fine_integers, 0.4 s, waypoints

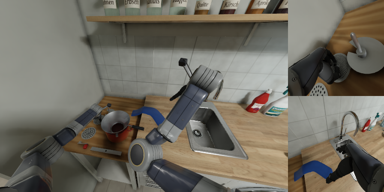R 547 -162 1205, 39 39 -84, 60 -80 -9, 96, tips 15 -12 123, 21 106 124, 4 106 125, -13 107 122, -28 104 102. L 655 420 852, 0 0 -100, -68 -73 0, 5, tips 18 -31 107, 18 -60 108, 6 -43 70, -10 -40 62, -21 -39 56. Base. Camera 122 6 1508, 81 4 -59, 5 -100 0
54736,-16217,120474,-26515,-8448,-7343,9600,1493,-1202,12307,2112,10563,12425,394,10632,12533,-1255,10667,12163,-2815,10435,10224,65522,41990,85244,-29183,11565,-8,501,1813,-3140,10680,1805,-5955,10841,601,-4326,7012,-961,-4009,6233,-2070,-3908,5649,0,0,0

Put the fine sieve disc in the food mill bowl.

54717,-16199,120487,-26506,-8446,-7363,9600,1492,-1200,12307,2112,10562,12425,393,10631,12533,-1256,10666,12164,-2816,10434,10224,64651,42933,89427,-29012,11924,-126,106,1768,-3313,10556,1911,-5435,10618,601,-4326,6712,-954,-4101,5928,-2052,-4013,5426,2,1,-1
